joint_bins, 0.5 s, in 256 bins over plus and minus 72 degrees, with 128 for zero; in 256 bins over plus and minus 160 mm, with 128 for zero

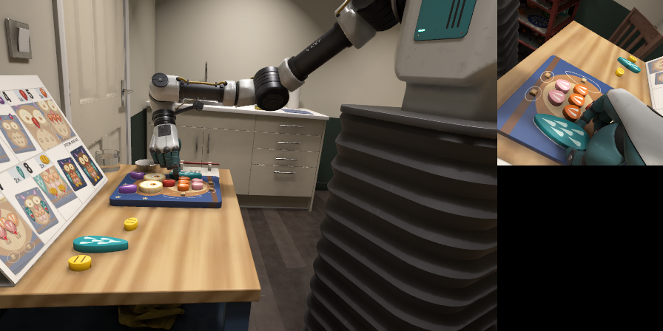R joints 19 45 64 79 -98 -81, 368 -462 33, -19 6 -98, 35 94 -1, 17, tips 15 25 124, 15 67 125, 6 45 63, -10 43 56, -22 42 51. Torso joints 454. Base. Camera 595 309 305, -49 -83 -28, -87 48 9

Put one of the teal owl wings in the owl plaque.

128 128 128 128 128 128 49 128 119 129 127 137 130 128 128 128 128 128 128 128 128 128 128 128 128 128
